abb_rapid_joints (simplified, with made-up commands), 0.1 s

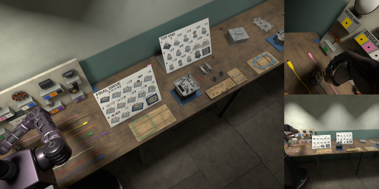R joints 69 -6 -108 90 30 -77 97, 415 186 134, 0 0 -100, 97 26 0, 21, tips 13 22 104, 20 56 105, 5 54 105, -9 36 47, -18 35 43. Torso joints 797. Base. Camera -321 -414 1407, 44 -19 -88, -49 -87 -5
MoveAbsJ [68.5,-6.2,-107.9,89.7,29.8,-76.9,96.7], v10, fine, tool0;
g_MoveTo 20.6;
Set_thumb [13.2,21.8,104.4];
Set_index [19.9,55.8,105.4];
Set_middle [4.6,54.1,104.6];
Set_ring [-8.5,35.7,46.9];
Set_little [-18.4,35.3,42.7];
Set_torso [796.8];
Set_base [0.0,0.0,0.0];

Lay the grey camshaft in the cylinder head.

MoveAbsJ [68.6,-6.2,-107.8,89.8,29.9,-76.9,96.7], v10, fine, tool0;
g_MoveTo 5.5;
Set_thumb [14.4,38.3,99.8];
Set_index [18.1,44.5,101.7];
Set_middle [4.7,48.3,102.3];
Set_ring [-9.0,35.1,47.4];
Set_little [-18.0,34.9,42.6];
Set_base [-0.4,-0.5,0.0];
